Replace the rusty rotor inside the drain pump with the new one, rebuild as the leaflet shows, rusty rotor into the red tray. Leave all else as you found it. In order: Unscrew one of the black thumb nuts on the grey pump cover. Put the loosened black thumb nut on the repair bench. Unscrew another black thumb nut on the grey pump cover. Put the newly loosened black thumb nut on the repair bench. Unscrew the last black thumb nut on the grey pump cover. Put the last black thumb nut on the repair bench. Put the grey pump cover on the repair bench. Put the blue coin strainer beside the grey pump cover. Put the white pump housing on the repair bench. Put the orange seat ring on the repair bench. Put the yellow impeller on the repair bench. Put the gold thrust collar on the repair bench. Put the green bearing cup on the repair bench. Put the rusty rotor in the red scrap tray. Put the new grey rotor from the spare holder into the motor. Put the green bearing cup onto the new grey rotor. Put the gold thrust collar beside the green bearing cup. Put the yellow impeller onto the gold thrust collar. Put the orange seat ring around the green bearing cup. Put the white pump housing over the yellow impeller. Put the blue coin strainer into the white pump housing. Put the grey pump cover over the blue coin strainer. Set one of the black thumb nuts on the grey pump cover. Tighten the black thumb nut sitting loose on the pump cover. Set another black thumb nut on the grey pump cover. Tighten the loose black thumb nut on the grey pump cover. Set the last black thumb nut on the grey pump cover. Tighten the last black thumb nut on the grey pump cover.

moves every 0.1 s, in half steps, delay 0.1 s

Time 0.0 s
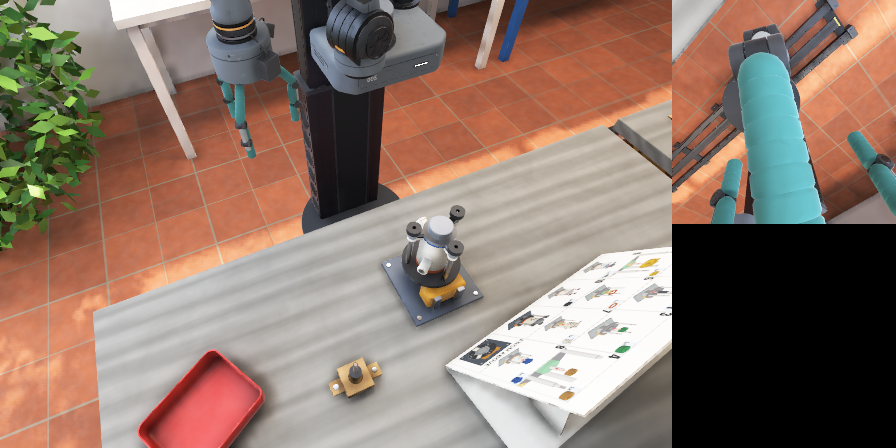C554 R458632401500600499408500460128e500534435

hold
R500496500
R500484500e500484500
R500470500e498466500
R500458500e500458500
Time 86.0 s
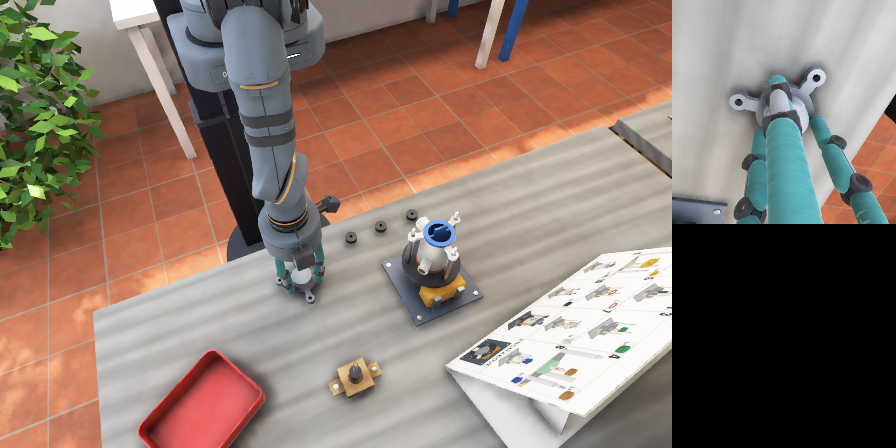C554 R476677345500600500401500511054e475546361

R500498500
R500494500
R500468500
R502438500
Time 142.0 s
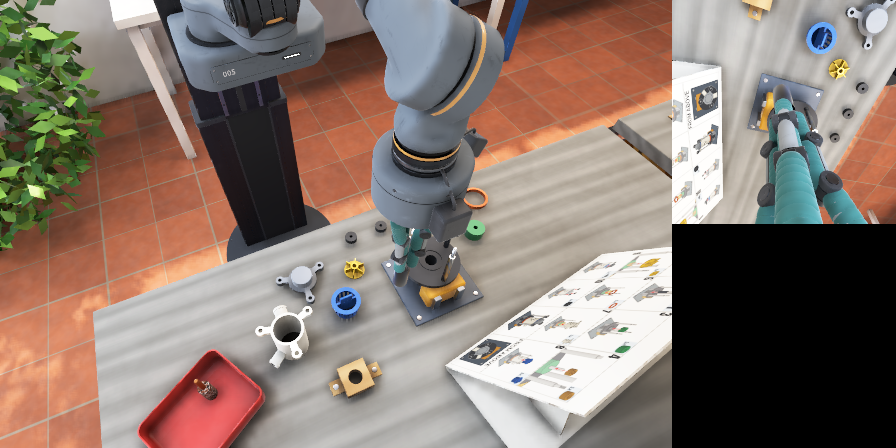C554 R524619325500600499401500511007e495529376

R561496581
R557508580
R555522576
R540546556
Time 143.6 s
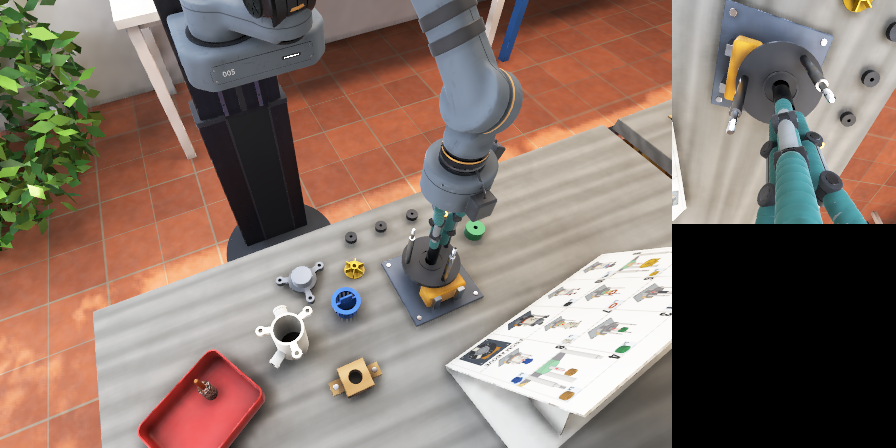C554 R540651349500600500401500512007e511538382

R500518498
R500514500
hold
hold
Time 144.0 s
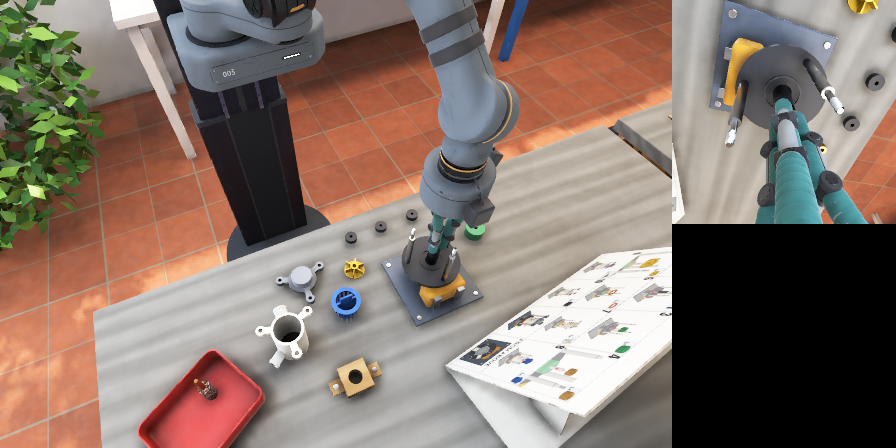C554 R540654349500600500401500512007e512540382

R500500500
hold
R500504500
R500520500
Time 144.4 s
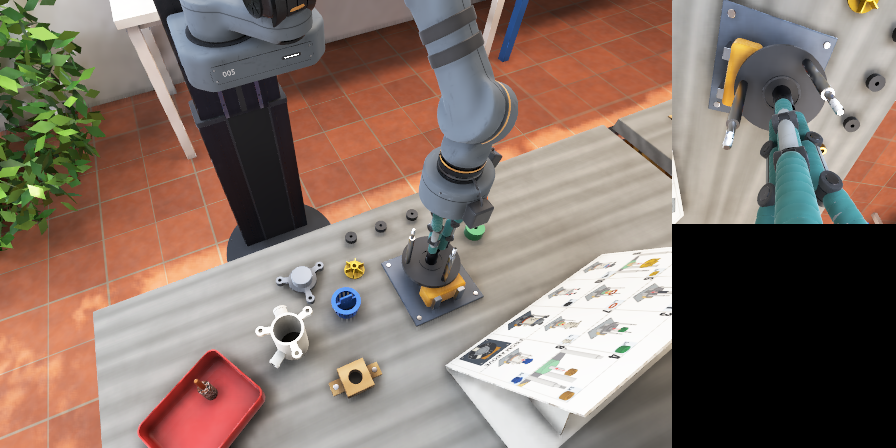C554 R540654349500600500401500512007e512540381

R500536500
R500534500
R500522498
R500510500
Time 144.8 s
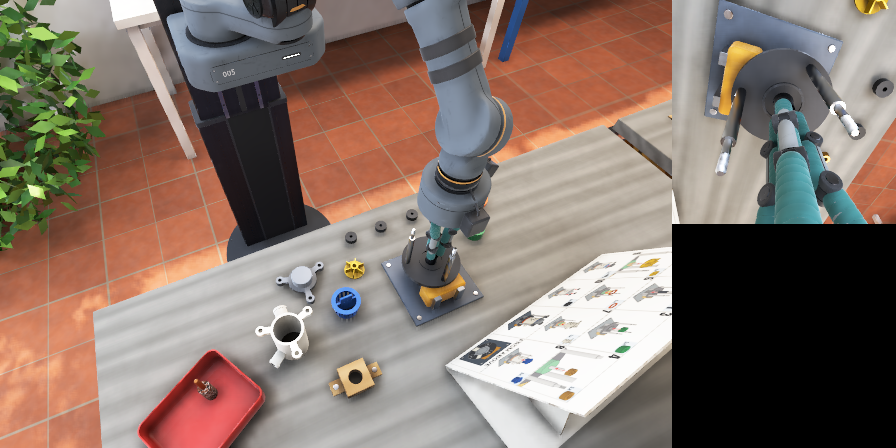C554 R540661349500600500401500512007e513545380

hold
hold
R500502500500498500513
hold
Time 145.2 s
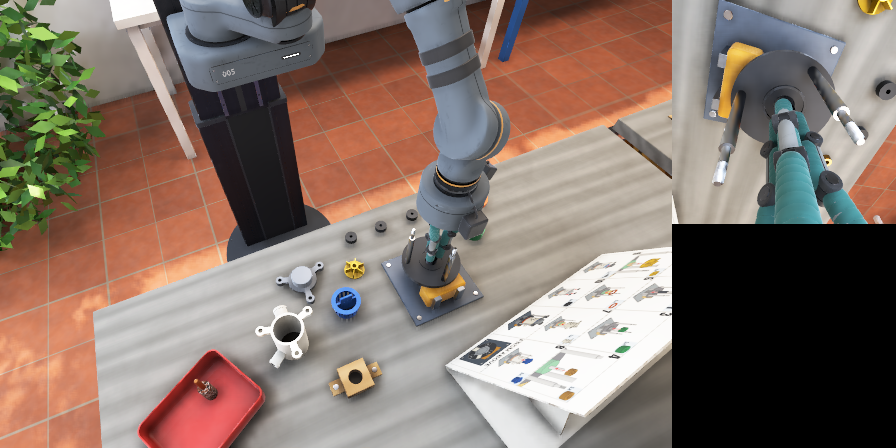C554 R540661349500600500401500511008e513545380

hold
hold
hold
hold
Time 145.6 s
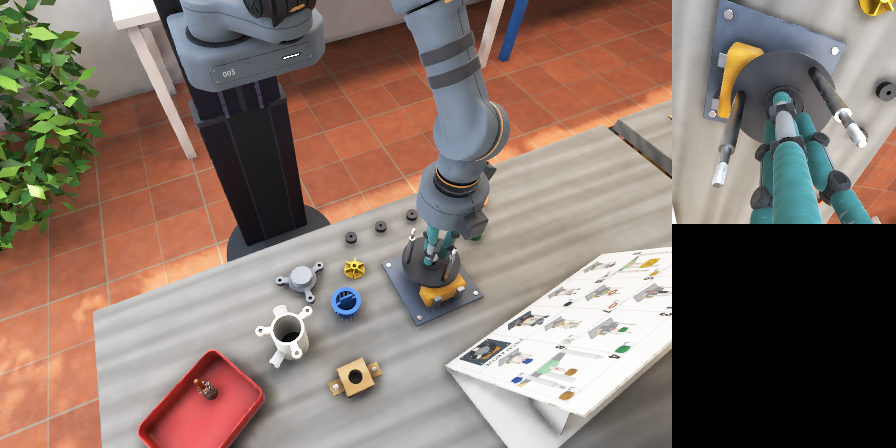C554 R540661349500600500401500511020e513545380

R500482500
R500452500
R500422500
R500404500
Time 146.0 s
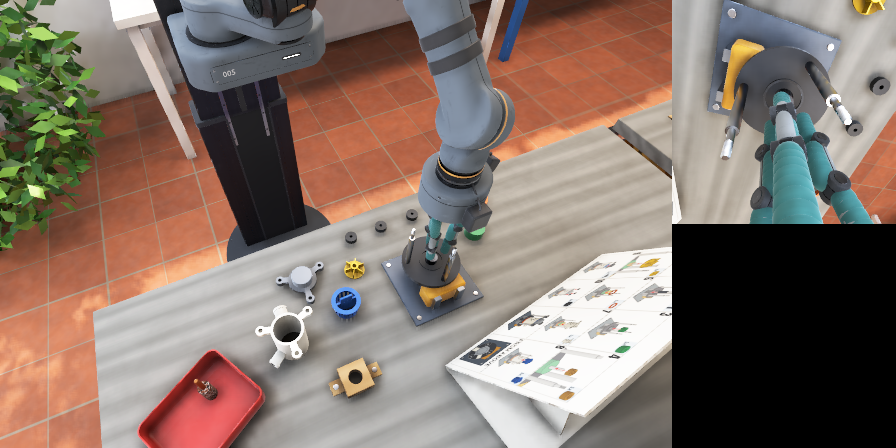C554 R540652349500600500401501511020e511538382

R504402506
R514406514
R534430530502500502530
R560466551
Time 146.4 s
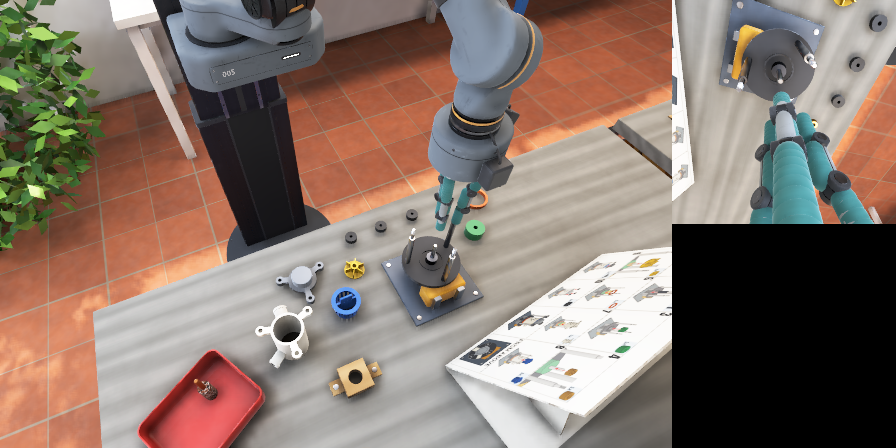C554 R544632352501600500401501511020e508529389

R579494567
R581504573
R575518567
R565542559
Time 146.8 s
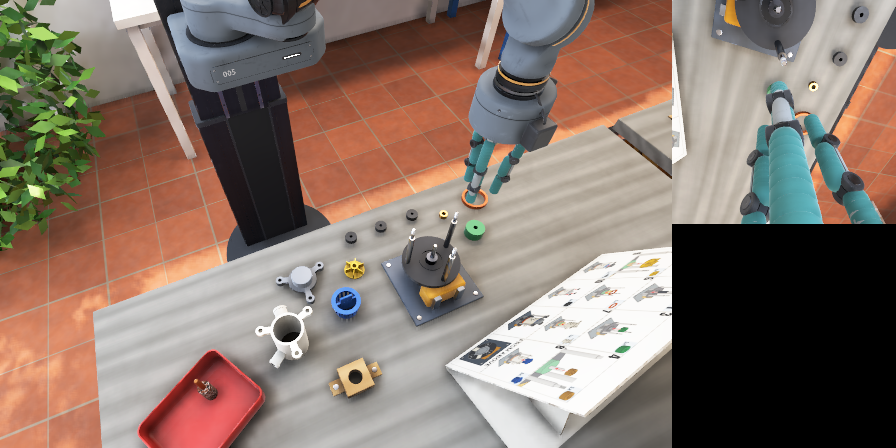C554 R561633367499600500401499511049e518532398

R550568544
R532590526
R516602512
R506604502
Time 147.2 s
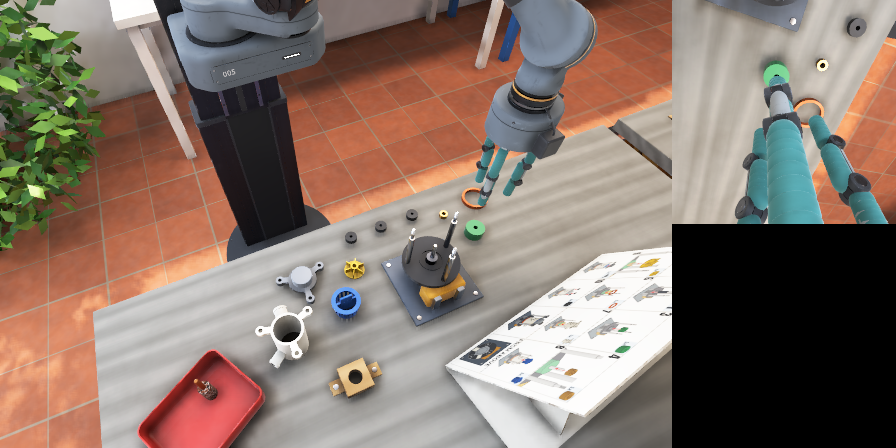C554 R568654375499600501401499511050e528543399

R500594498
R500576498
R500550500
R498522500
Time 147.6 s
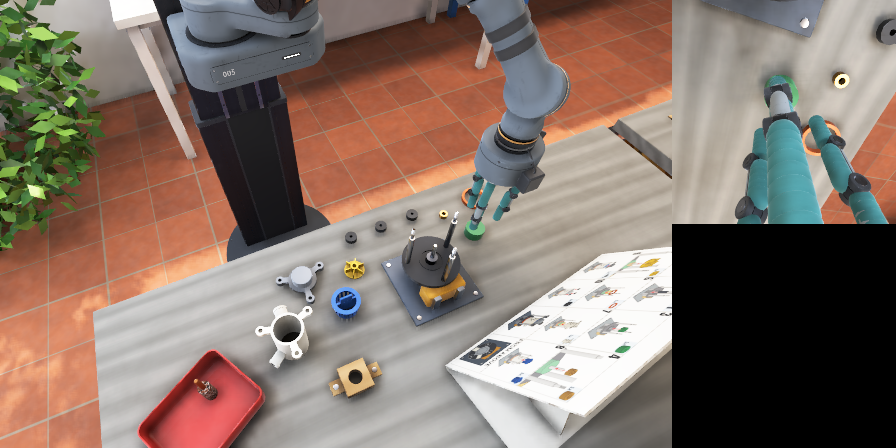C554 R568668374499600501401499511050e532554397

hold
hold
hold
R502524498
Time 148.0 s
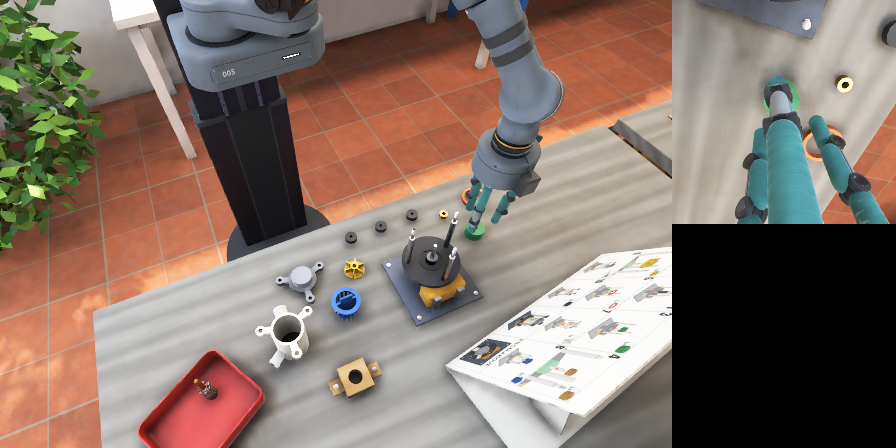C554 R568668374500600500401500511050e532554397

R502548498
R500548498
R500534498
R500518500
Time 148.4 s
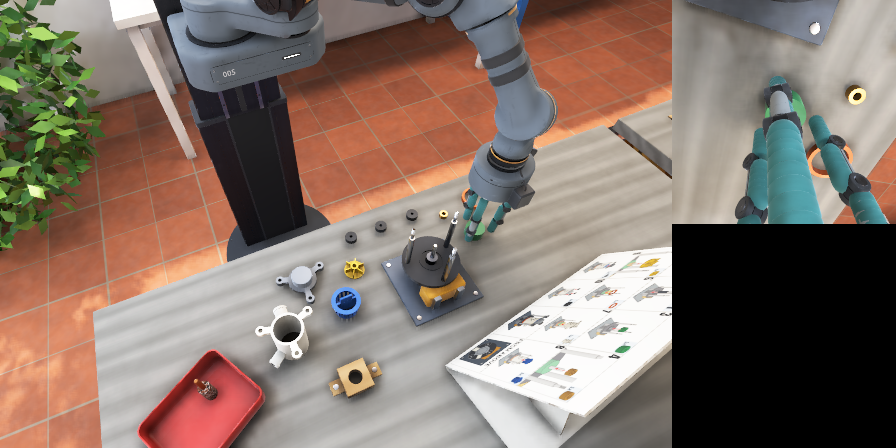C554 R568678374499600501401499511050e533562395

hold
hold
R500500500500500500481
R500500500
hold
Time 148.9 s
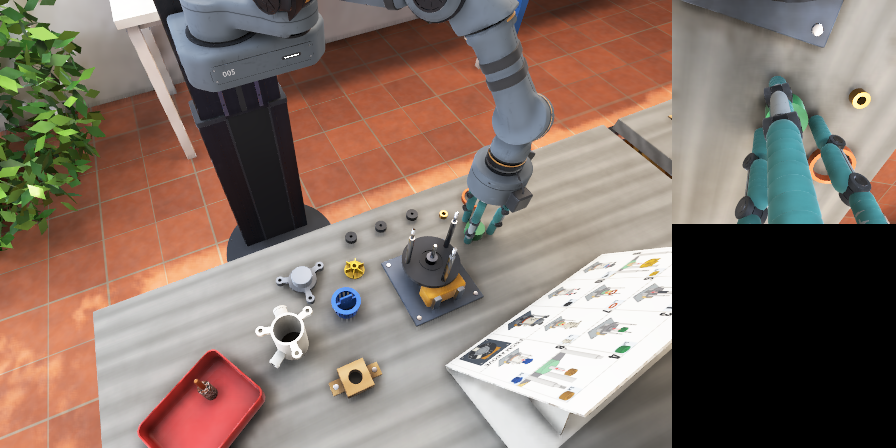C554 R568678374500600500401500511049e534562395

hold
hold
hold
R500500500500500500493
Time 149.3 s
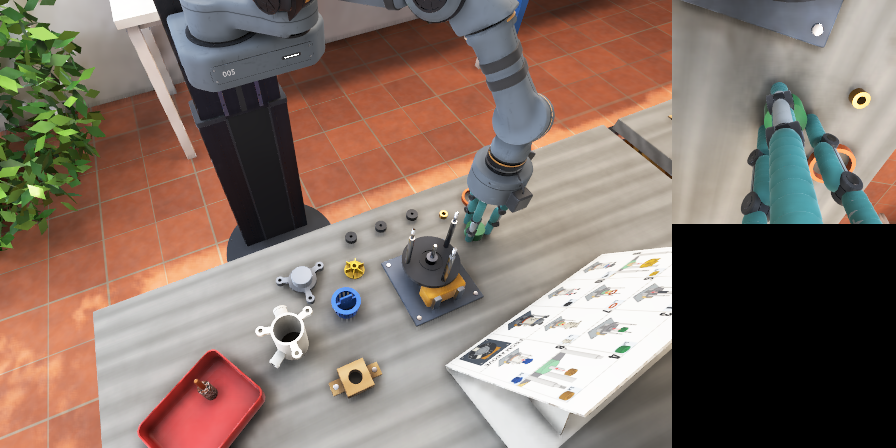C554 R568678374500600500401500511038e534562395

R500500500500500500504
R500494500
R500466500
R500432500
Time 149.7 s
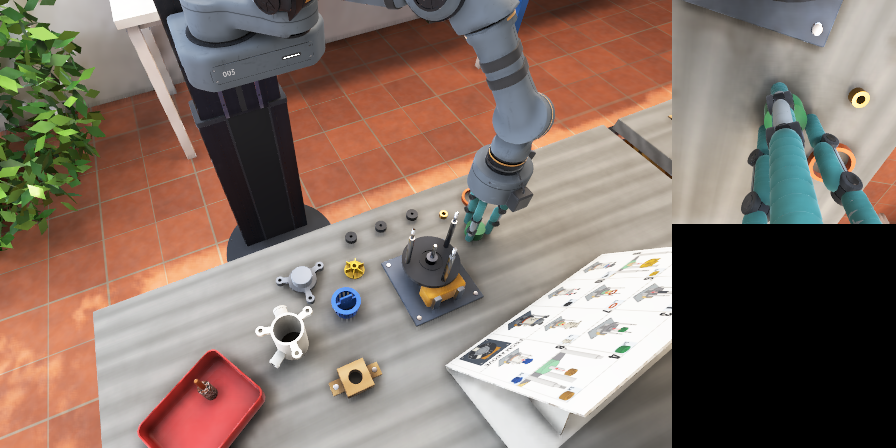C554 R568675374500600500401500511037e533559396

R500406500500500500500
R498396500
R496392500
R494392496
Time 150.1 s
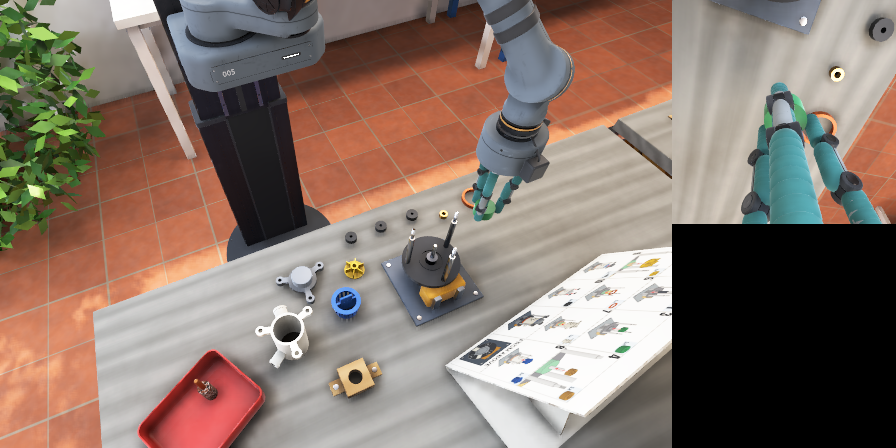C554 R568653374501600500401501511037e528544399

R484394486e466446514
R472402476
R454424460500502502500
R435450441
